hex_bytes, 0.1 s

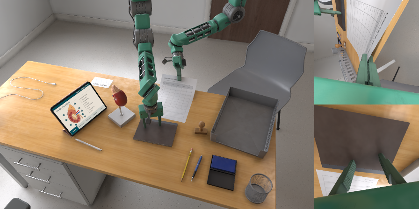R -69 996 794, 0 100 0, -99 0 -14, 63. L 86 976 1089, 4 59 -81, 20 79 59, 1. Base. Camera 1013, -3 73 68, 100 5 0

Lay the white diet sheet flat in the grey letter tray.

8008008008008008006237987027A0781815847FFF800800800
